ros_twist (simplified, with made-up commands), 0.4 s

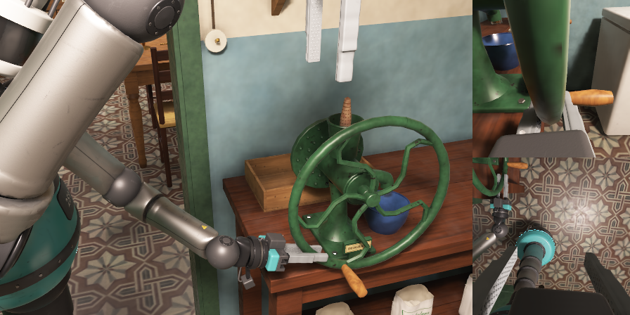R 442 -108 584, 0 0 -100, 0 -100 0, 80. L 555 115 76, 96 2 -26, 4 -100 5, 20. Camera 195 -621 743, 21 86 -46, 97 -25 -3

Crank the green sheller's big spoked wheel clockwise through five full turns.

right_twist: {linear: {x: 0.000, y: 0.000, z: 0.000}, angular: {x: 0.00, y: 0.00, z: 0.00}}
right_gripper: {position: 0.080}
left_twist: {linear: {x: -0.068, y: 0.001, z: 0.096}, angular: {x: 0.04, y: 0.17, z: 0.00}}
left_gripper: {position: 0.000}
